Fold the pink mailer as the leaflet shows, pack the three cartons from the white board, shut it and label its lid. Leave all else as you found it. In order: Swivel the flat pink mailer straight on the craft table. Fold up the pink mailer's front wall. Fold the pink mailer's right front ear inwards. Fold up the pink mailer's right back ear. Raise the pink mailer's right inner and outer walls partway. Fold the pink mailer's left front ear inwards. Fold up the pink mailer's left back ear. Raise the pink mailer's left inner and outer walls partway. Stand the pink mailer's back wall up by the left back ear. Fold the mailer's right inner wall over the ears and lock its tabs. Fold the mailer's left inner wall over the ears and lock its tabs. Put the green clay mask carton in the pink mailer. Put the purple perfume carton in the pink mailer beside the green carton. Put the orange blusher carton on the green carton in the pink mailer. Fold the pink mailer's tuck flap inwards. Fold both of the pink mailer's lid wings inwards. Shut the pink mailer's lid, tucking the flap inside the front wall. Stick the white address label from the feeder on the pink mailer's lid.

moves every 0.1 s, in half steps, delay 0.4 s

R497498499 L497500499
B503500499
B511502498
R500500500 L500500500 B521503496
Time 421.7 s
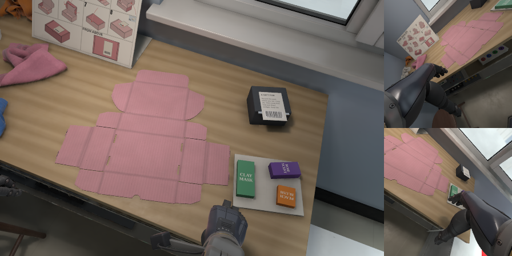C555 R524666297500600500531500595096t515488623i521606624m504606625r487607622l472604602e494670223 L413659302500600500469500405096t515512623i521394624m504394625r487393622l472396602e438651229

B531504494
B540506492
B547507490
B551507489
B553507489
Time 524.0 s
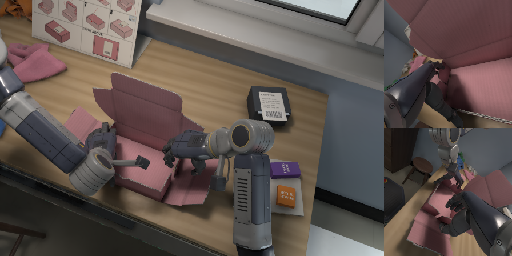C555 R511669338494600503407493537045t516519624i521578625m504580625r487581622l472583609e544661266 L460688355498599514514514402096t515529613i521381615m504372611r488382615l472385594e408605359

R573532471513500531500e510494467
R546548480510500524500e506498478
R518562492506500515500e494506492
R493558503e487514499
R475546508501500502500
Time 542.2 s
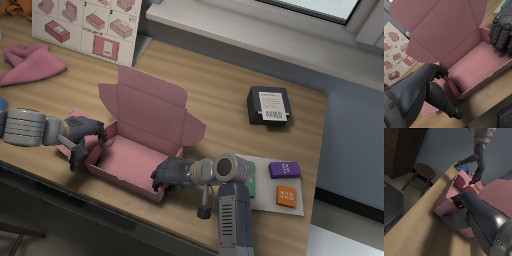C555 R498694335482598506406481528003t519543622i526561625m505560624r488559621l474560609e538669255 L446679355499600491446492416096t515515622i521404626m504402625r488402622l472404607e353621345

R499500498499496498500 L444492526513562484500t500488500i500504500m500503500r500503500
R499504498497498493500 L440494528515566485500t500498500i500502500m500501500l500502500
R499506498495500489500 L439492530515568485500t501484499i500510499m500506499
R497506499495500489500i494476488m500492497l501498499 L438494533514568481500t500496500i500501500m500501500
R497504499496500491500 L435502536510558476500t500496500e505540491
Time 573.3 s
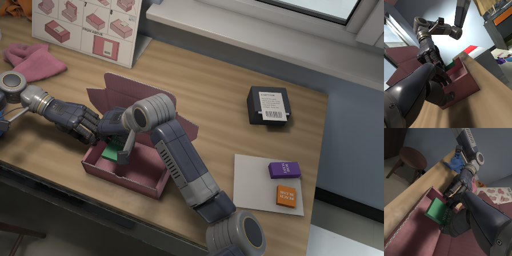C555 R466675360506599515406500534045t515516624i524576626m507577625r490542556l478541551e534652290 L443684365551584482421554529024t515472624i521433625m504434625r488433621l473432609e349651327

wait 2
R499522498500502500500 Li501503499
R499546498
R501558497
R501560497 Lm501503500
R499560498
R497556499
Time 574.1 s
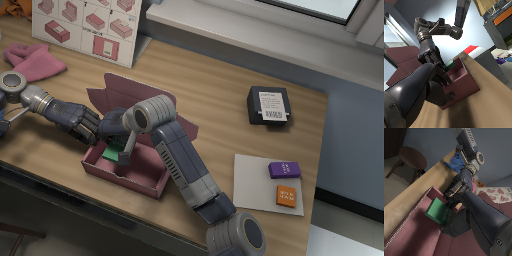C555 R466677359506599515406500535045t515516624i524576626m507577625r490542556l478541551e533653289 L443684365551584482421554529023t515472624i521434625m504434625r488433621l473432609e349651327

R500542500
R501526497 Li499503499m500503500
R501512497
Lm499502500
hold
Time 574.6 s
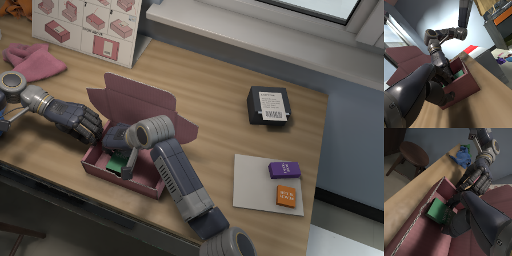C555 R466693359506599515406500535045t515516624i524576626m507577625r490542556l478541551e531660284 L443684365551584482421554529023t515472624i522434625m505434625r488433621l473432609e349651327

Li500502500
Rt501509499i499495499m500496499r500501500
Rt500503500i500498500m500499500
Rt500499500i500501500m500501500r500499500e506492504
R502494499t500498500i500502500m500502500r500499500
R502490499t500497500i500504500m500503500
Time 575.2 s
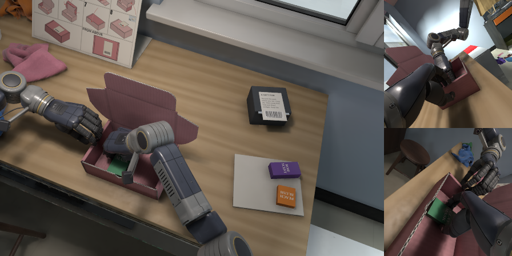C555 R466697359506599515406500535045t515516624i524576626m507577625r490542556l478541551e530662283 L443684365551584482421554529023t515472624i521434625m504434625r488433621l473432609e349651327

R499482498t500496500i500504500m500504500
R499468498t500495500i500506500m500506500r500500503l500500503
R499444498r500499503l500499503
R503424497t500498500r500499507l501498506
R510414493l500499504
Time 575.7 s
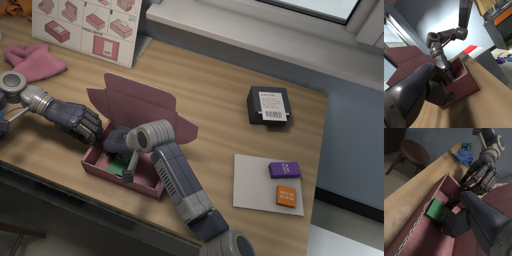C555 R466696359506599515406500535051t515513624i524579626m507579626r490542556l478541551e531661283 L443684365551584482421554529023t515472624i521434625m504434625r488433621l473432609e349651327

R527418486498502501500l500500503
R565448474494508502500r500500502l500500502e536486478 Lm501503500
R597480463493512503500r500500502e546504446
R612494457493512505500r500500502e542514430
R613498454493512503500l501500501e535516429
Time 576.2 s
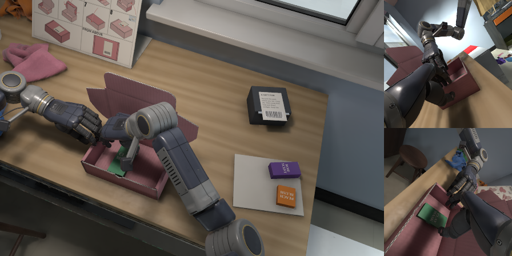C555 R468678359506599515406500535060t515509624i524584626m507584626r490541563l478540557e533655287 L443684365551584482421554529023t515472624i521434625m504434625r488433621l473432609e349651326

R611498455494512502500r500500501l501500501e529512431 Lm500503500
R611498455494512502500e526508434
R612498457493512503500
R612498457493512503500
R613498459493514503500
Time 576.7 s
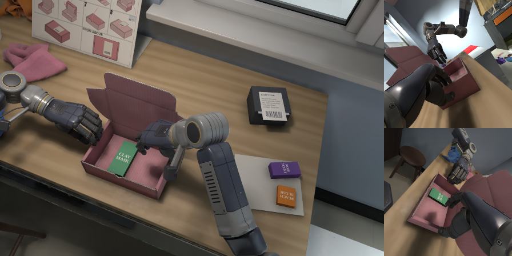C555 R495673348504600509411499545061t515509624i524584626m507585626r490541565l478540558e544656273 L443684365551584482421554529023t515472624i521434625m505434625r488433621l473432609e349651326

R611498464494516501500e519488457
R610500477494522501500e518484466
R610504492494530502500e515484479
R605508512496538502500e511486491 Lm499502499
R599510528499544498500e510486502
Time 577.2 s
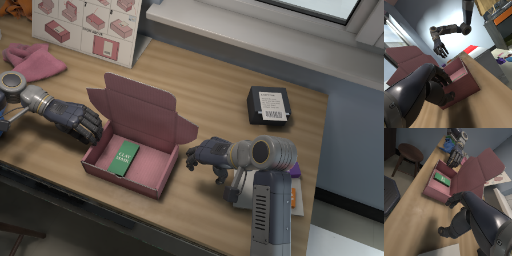C555 R526672336501600503418499557061t515509624i524584626m507585626r490541566l479540559e549658256 L443684365551584482421554529023t515472624i521434625m504434625r488433621l473432609e349651327

R593514539499548498500e508486509 Li500501500
R590514544500550500500e509486516 Lm500502500
R589512547502552499500e509484522
R589514547501552497500
R589514547501552497500
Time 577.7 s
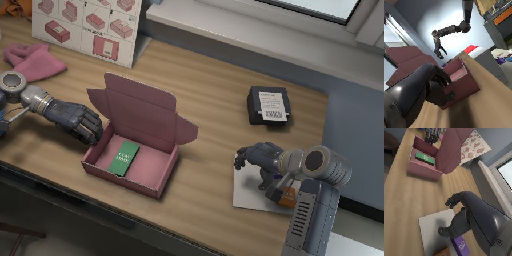C555 R555674338500600500441500581061t515509624i524584626m507585626r490541566l479540559e553654251 L443684365551584482421554529023t515472624i521434625m503434624r488433621l473432609e349651327

R584512545501548497500
R551506528501528497500 Lm501502501
R514500512501510497500
hold
hold
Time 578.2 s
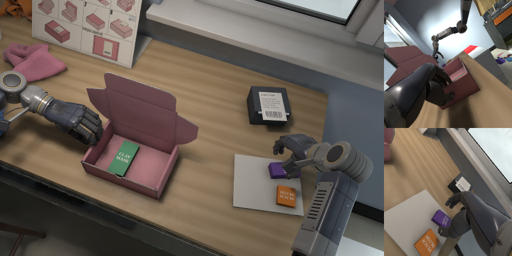C555 R581678350499600500486500599061t515509624i524584626m507585626r490541566l479540559e555649257 L443684365551584482421554529023t515472624i521434625m504434625r488433621l473432609e349651327

Li500502499m500503500
hold
hold
R496498502
hold
hold
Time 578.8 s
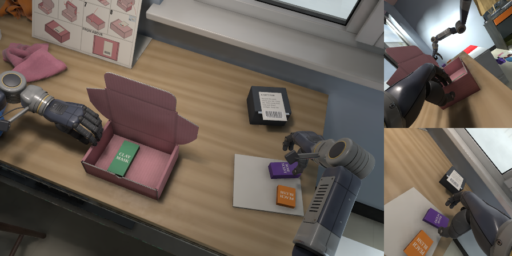C555 R585679352500600500494500600061t515509624i524584626m507585626r490541566l479540559e555647260 L443684365551584482421554529023t515472624i521434625m504434625r488433621l473432609e349651327

hold
R499514498t500501500m500499500
R499528498t500506500i499497500m500497500r500500499
R499534498t500503500i500497500r500499500
R500534500t500503500i500498500
R499540498t500507499i500496499m500496499r500500499l500500499 Li500502500
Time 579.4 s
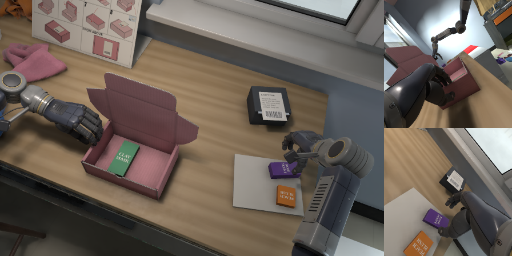C555 R585679353500600500494500600061t515509624i524584626m507585626r490541566l479540559e555647260 L443684365551584482421554529023t515472624i521434625m504434625r488433621l473432609e349651326

R499544498t500501500i500499500m500499500r500501500l500500501
R497536499t500506500i500497500m500496500r500501499l500500499
R497522499t500497500i500500501m500501500r500500501l500500501
R500508500500500500500 Lm499503499
Ri500501500m500501500
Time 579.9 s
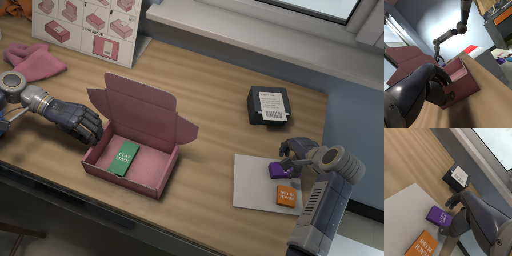C555 R585688353500600500494500600053t515514624i524581625m507581625r490540566l479540559e553651260 L443684365551584482421554529023t515472624i521434625m504434625r488433621l473432609e349651326

Rt500498500
Lm500503500
hold
hold
R497500499t500505500i500495500m500495500 Li500501500m501503500
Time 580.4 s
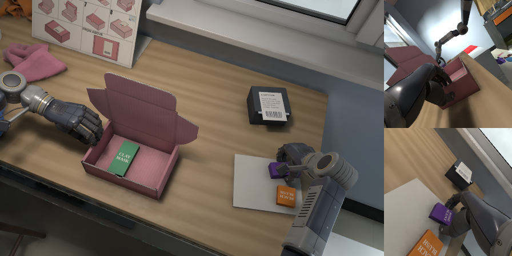C555 R585694353500600500494500600052t515514624i524580626m507580625r490540566l478540559e552653260 L443684365551584482421554529023t515472624i521434625m503434625r488433621l473432609e349651327

R497502499
Rt500505500i500495500m500495500
R499502498t500504500i500495500m500495500
R499500498t500499500i500495500m500495500e504494500 Lm500503500
Ri500494500m500495500
Rt500501500i500499500m500499500
R500496500t501508499i500499499m500499499r500500499l501500499 Li500502500
R499488498t501513498i499498499m500498499r500500497l501500497
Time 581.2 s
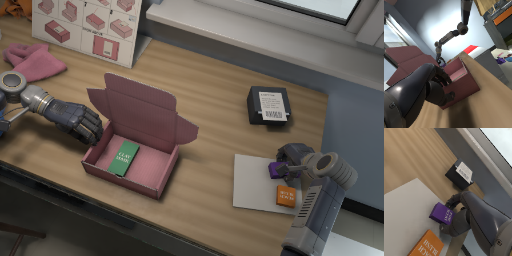C555 R585694353500600500494500600042t515518624i524575626m507574625r490540566l478540560e552653260 L443684365551584482421554529023t515472624i521434625m504434625r488433621l473432609e349651327

R497474499t501513498i499496499m500496498
R497442499i499494499m499495498r500500497
R491414495500496500500i500493499m499493498r500500497l500500498
R459416480500478500500l500500498
R423438463500458500500m500494499r500500497l500500498e510496476
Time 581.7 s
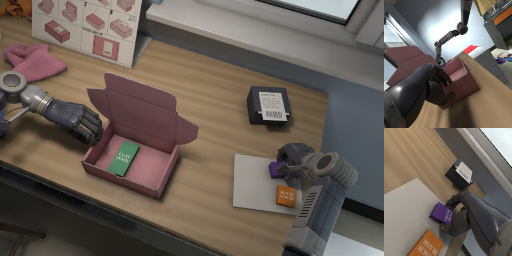C555 R585694353500600500494500600039t515519624i524572625m507572625r490540565l479540559e552652260 L443684365551584482421554529023t515472624i521434626m504434625r488433621l473432609e349651327

R398464450500446500500t500511498r500500497l501501498e500510470 Li499502499
R387482444498438501500e493520473
R382490442498436501500r500501497l500501498e489522479
R379492445499436503500e487522486
R379494460499442503500e487518499
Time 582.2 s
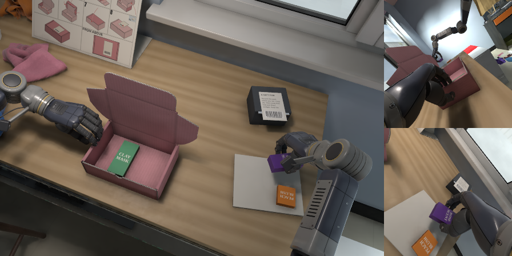C555 R576676349501600500478500598038t515519624i524572625m506572625r490540561l479540555e555649257 L443684365551584482421554529023t515472624i521434626m504434625r488433621l473432609e349651327

R380498479498452501500r500501499l500501498e488514514
R385500501498464501500e488508529 Li501502499
R393502519501472502500e489504540
R400504530501480502500r499501499 Li501501500
R404504534499484503500
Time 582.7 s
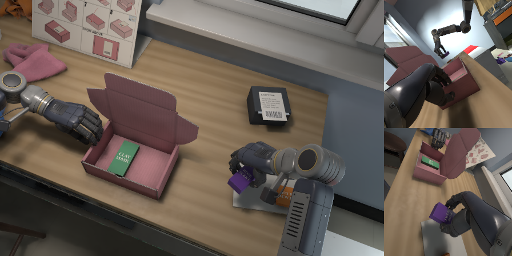C555 R545672335501600500429500570038t515519624i524572625m506572625r490541557l479541552e552655252 L443684365551584482421554529023t515472624i520434625m504434625r488433621l473432609e349651327

R405504536500486500500
R405504538500486500500
R405504536501486502500e481490558 Lm500503499
R406504535501488502500e479486559
R406504535502488499500
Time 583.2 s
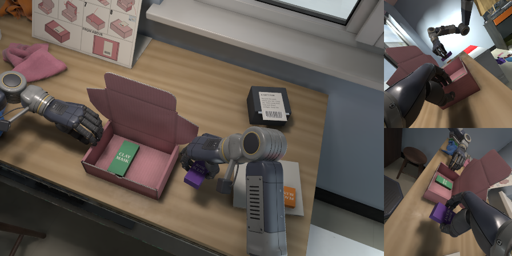C555 R516673340500600500413500550038t515519624i524572625m506572625r490542556l478542551e549656262 L443684365551584482421554529023t515472624i521434625m504434625r488433621l473432609e349651327

R415502534502488499500 Li499502500
R448500520501492502500
R483500505501498502500 Lm500504500
hold
L501508497501500502500
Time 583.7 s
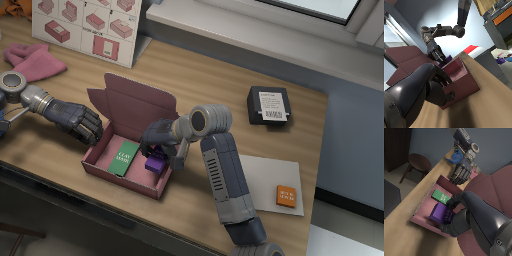C555 R490675350500600500408501538038t515519624i524572625m506572625r490542556l478542551e543653279 L443684365551584482421554529024t515472624i521434625m504434625r488433621l473432609e349651327

Li500503499
hold
hold
R504498498
hold
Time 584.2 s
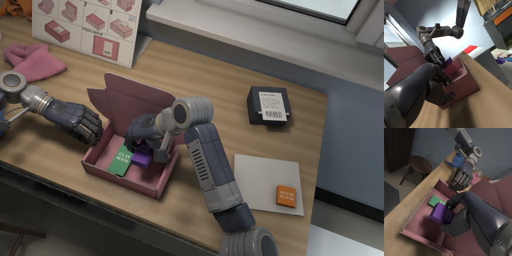C555 R483675353500600500406500535038t515519624i524572625m506572625r490542556l478542551e540652284 L443684365551584482421554529023t515472624i520434626m504434625r488433621l473432609e349651326

hold
Li501502500
hold
hold
R502522499 Li500502500
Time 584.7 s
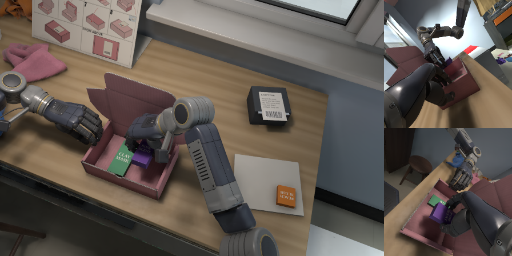C555 R483675353500600500406500535038t515519624i524572625m506572625r490542556l478542551e540652283 L443684365551584482421554529023t515472624i521434625m504434625r488433621l473432609e349651326

R502544499
R500554500
R500554500
R499556498e494518485
R499552498 Li499502499
R501540497
R501526497
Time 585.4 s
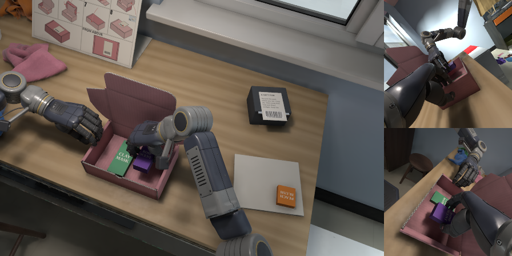C555 R483684354500600500406500535038t515519624i524572625m506572625r490542556l478542551e538656281 L443684365551584482421554529023t515472624i521434626m504434625r488433621l473432609e349651326

R499512498
Lm501504500
Rt502512498i499494499m500494498r500501500
Li500501500
Rt501509499i499496499m500495499
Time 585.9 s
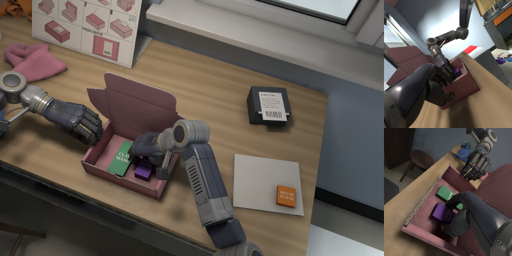C555 R483696353500600500406500535038t515519624i524572625m506572625r490542556l478542551e536660278 L443684365551584482421554529023t515472624i520434625m504434625r488433621l473432609e349651326

Rt500503500i500498500m500499500 Lm500503499
Rt499499500i500501500m500501500r500499500
R500494500t499498500i500502500m500502500
R500490500t499497500i500504500m500504500
R501482497t500496500i500504500m500505500 Li501501500
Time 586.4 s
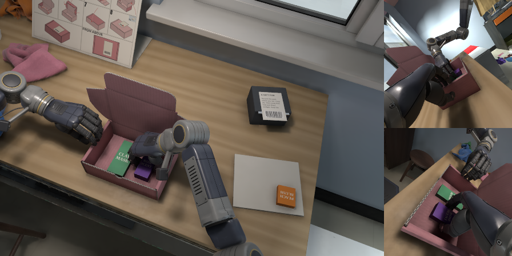C555 R483696353500600500406500535038t515519624i524572625m507572625r490543556l478542551e536661278 L443684365551584482421554529023t515472624i521434625m505434625r488433621l473432609e349651326

R501468497t500496500i500506500m500506500r500499504l500498504
R500442500t500498500l500499503 Lm499503500
R503422497r500499507l501498506
R522418491500504500500l501499503e525466509
R546428480500508500500r500499504l500500502
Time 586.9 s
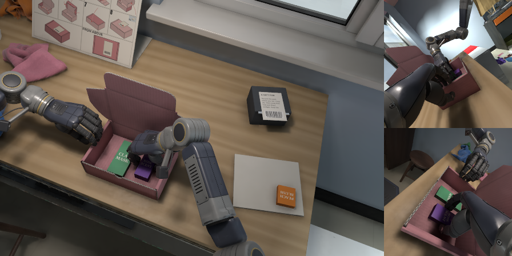C555 R483693353500600500406500535047t515515624i524576625m507577626r490542556l478542551e537660278 L443684365551584482421554529023t515472624i521434625m504434625r488433621l473432609e349651326

R579456466500514500500r500500502l500500502 Li499501500m500503500
R603484456500518500500r500500502l500499502
R615496453500520500500r500500502l501499503e531512424 Li499502500
R617498453500520500500e527508426
R616498451498520501500e520506430
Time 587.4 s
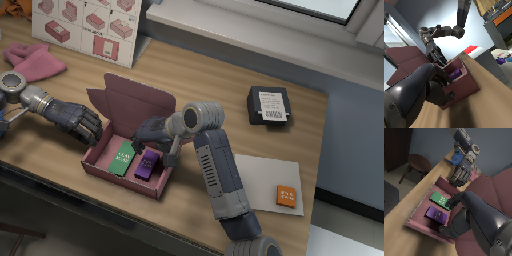C555 R490674351500600500408500539052t515513624i524580625m507580626r490540564l478540556e542653280 L443684365551584482421554529023t515472624i521434625m504434625r488433621l473432609e349651326

R613498454498522501500 Lm501503500
R613500459499526498500
R613502463499532498500 Li501501499
R609506475499544498500e505500455
R604512489497554499500e501502462 Lm500502500
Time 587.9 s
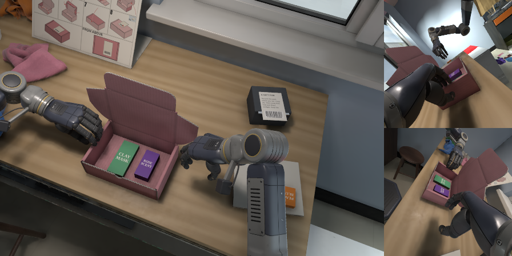C555 R522672338499600501417499556052t514513624i524580625m507580626r490540566l479539559e549656260 L443684365551584482421554529023t515472624i520434626m504434625r488433621l473432609e349651326

R599516497500562500500e496506471
R595518503500568500500
R592518507499570498500
R592518507499570498500
R592516507501570497500
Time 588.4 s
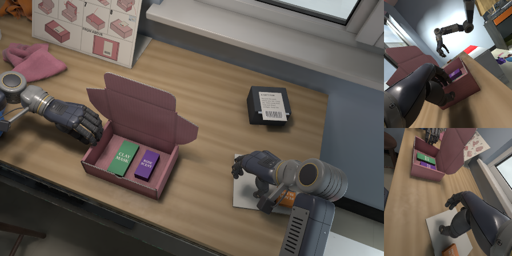C555 R552674331500600500447500585052t514513624i524580625m507580626r490540566l479539559e550657246 L443684365551584482421554529023t515472624i521434625m504434625r488433621l473432609e349651326

R586516507501564497500 Li499501500
R552510504502540499500
R516502502 Lm499502500
hold
Li500501500
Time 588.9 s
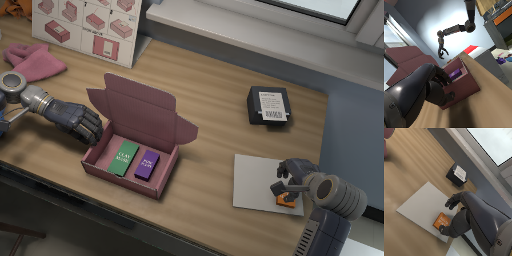C555 R578679332500600500510500599052t514513624i524580625m507580626r490540566l479539559e549660243 L443684365551584482421554529023t515472624i521434625m504434625r488433621l473432609e349651326

hold
Li500501500
R496500502 Li500501500
Li501501501m501502501
hold
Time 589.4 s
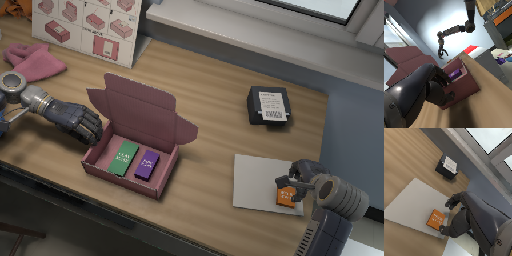C555 R583680332500600500522500598052t514513624i524580625m507580626r490540566l479539559e548660243 L443684365551584482421554529023t515472624i520434625m503434625r488433621l473432609e349651326

hold
Lm500502500
hold
R497506499t501493500i500507500m500507500 Li500501499
R497518499e498502496
R500526500i500506500 Li499501499m500502499
R500528500
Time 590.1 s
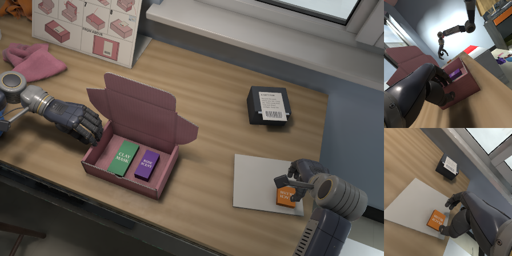C555 R583680333500600500521500598052t514513624i524580625m507580626r490540566l479539559e548660243 L443684365551584482421554529023t515472624i521434626m504434626r488433621l473432609e349651326

R499530498t500499500
R499530498500498500500
R499528498
R497526499
R497524499
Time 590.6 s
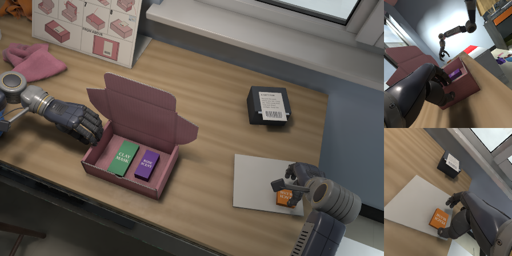C555 R583686333500600500521500598065t515507624i524587625m507587626r490540566l479539559e547662242 L443684365551584482421554529023t515472624i521434625m504434625r488433621l473432609e349651326

R500520500
R500514500
Li501502500m500502501
hold
hold
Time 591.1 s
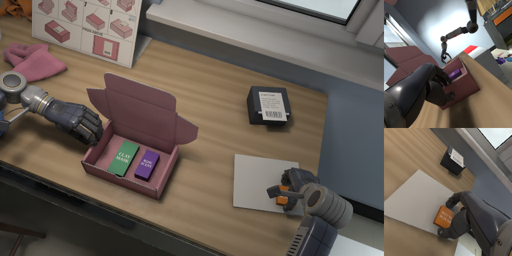C555 R582694333500600500521500598066t515506624i524587625m507587626r490540566l479539559e544665242 L443684365551584482421554529023t515472624i520434625m504434625r488433621l473432609e349651326

hold
Lm500502500
R501498497
Li499502499
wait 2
Rt500506500i500495500m500495500
R499502498 Lm500502500
